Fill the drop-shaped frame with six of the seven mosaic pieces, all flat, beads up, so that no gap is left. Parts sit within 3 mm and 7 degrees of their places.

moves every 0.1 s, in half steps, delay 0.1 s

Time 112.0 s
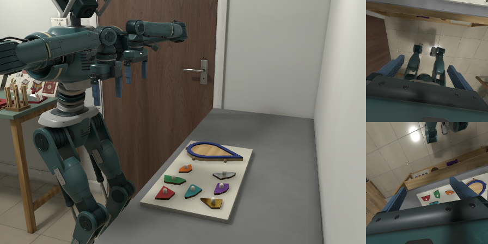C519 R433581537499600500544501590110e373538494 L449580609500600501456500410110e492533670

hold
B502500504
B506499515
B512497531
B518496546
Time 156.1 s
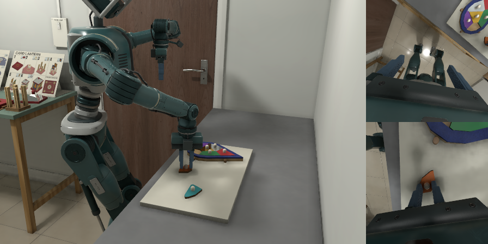C519 R502644538499600499600501506023e454557490 L474580632500600500502500400110e483533705

hold
hold
hold
hold
R500476498
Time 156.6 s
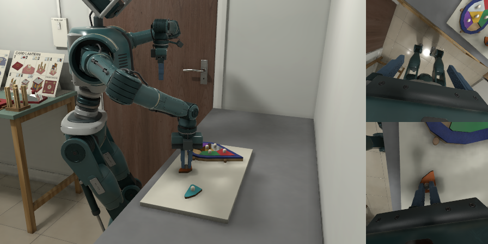C519 R502644538499600499600501506013e454557490 L474580632500600500502500400110e483533705

R500454502500498500500
R506446515500486500500
R512454534500470500500
R520468557500452500500
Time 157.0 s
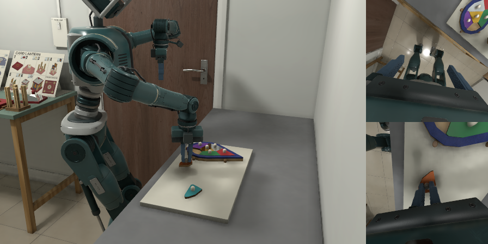C519 R503635540499600499599501513013e455555490 L474580631500600500502500400110e483533705

R524482574500436500500
R529490588500424500500e574498550
R530498591500420500500e576500558
R527504586500426500500e567500558
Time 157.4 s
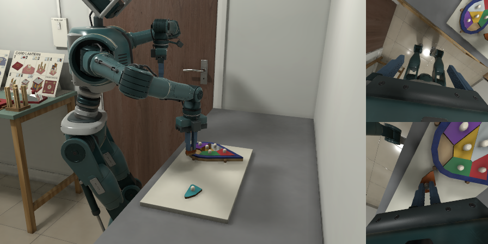C519 R509632559499600498577501564013e469555500 L474580632500600500502500400110e483533705

R525506576502434500500
R518508559502450500500
R512514540500466500500
R507524519500482500500
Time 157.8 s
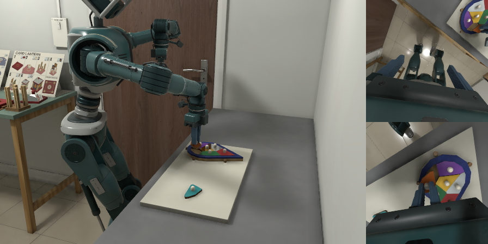C519 R513633571499600499549502587013e479556510 L474580632500600500502500400110e483533705

R503528505
R500520500
hold
hold
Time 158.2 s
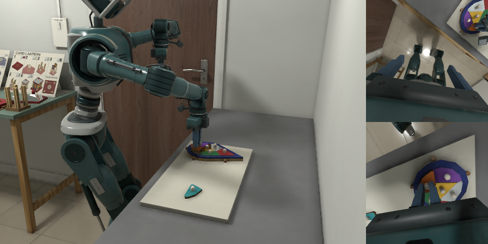C519 R513638573499600499544502590013e479558511 L474580632500600500502500400110e483533705

R500500498
hold
hold
R502502500497500513500
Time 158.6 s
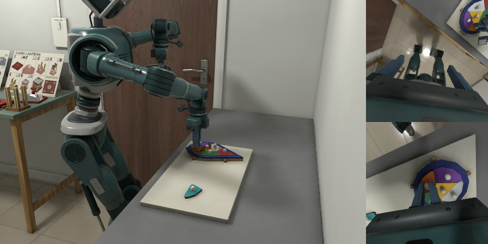C519 R513638572499600498545502589013e479558511 L474580631500600500502500400110e483533705

R502504500493500524500
R500504502494500520500
R500506500
R500506498500500500500
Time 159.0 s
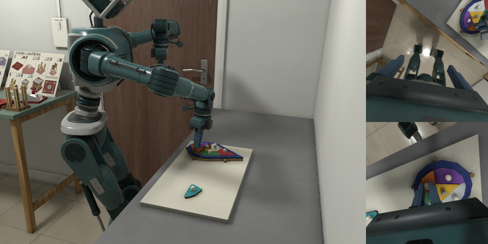C519 R514638573487599495544510589013e482559515 L474580632499600500503500400110e483533705

R500506500
R502504501
R504504501
R502504500501500494500
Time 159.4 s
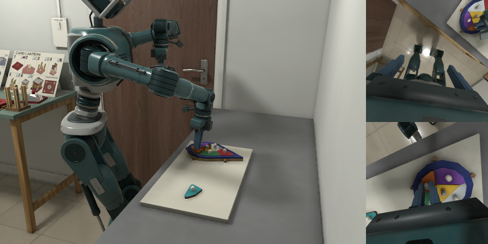C519 R514640573488599496544509589013e482559516 L474580632500600500502500400110e483533705

R498506500503500487500
R498508499504500483500
R496508499505500485500
R498504500504500491500
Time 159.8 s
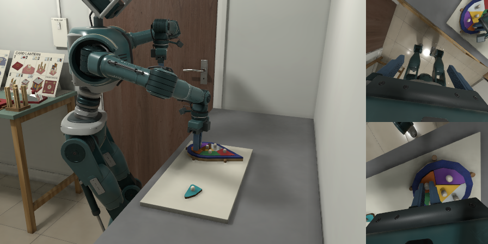C519 R514641572500600498545502589013e480559512 L474580631500600500502500400110e483533705

hold
R500502500500500500500
hold
R500500500500500500511
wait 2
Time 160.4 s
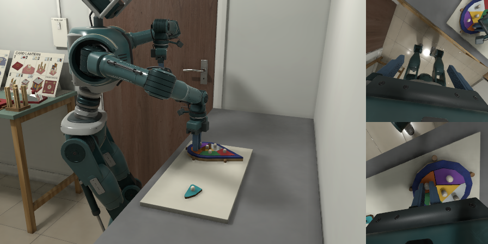C519 R513641572500600498545502589022e479559512 L474580632500600500502500400110e483533705

hold
R500496500
R500478500
R498454500
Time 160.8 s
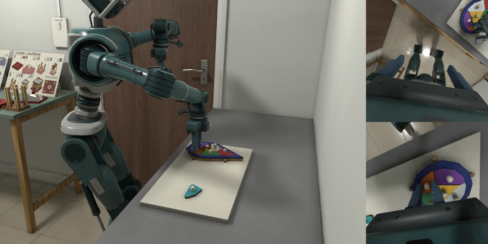C519 R513639572500600498545502589024e479559511 L474580632499600500502500400110e483533705

R490428500
R479414499
R466414496e482456476
R455426494e479460474 Le500498498
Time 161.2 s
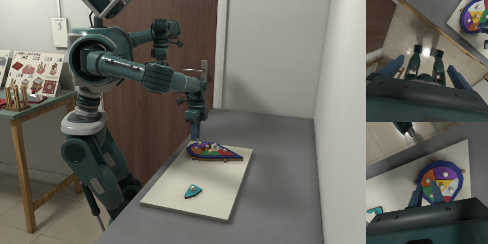C519 R510625572500600499545501589024e476551507 L474580632499600500502500400110e483533705

R460446495
R470466497
R485482497
hold
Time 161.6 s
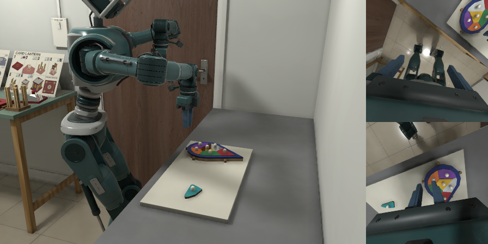C519 R503614571500600499545501589024e473547504 L474580632500600500502500400110e483533705

hold
hold
hold
hold
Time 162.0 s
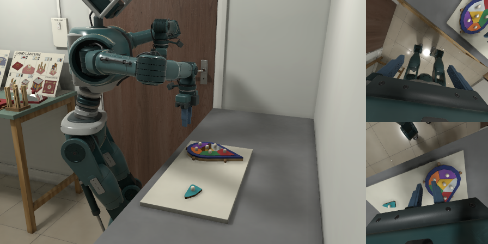C519 R503614571500600499545501589024e473547504 L474580632500600500502500400110e483533705

hold
hold
hold
hold
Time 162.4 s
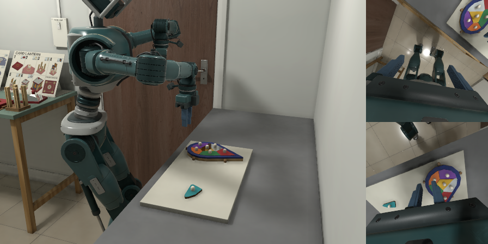C519 R503614571500600499545501589024e473547504 L474580632500600500502500400110e483533705

done
